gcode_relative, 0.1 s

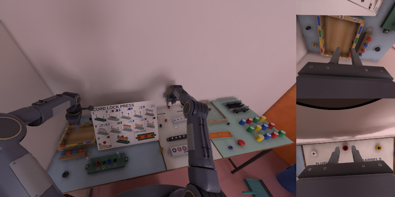R 743 -347 66, 34 0 -94, 0 -100 0, 36. L 545 352 159, -3 21 -98, -99 -12 0, 32. Base. Camera 58 -15 736, 76 -14 -64, -18 -98 0

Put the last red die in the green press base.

T1 G91 G1 X0.2 Y1.0 Z-9.1
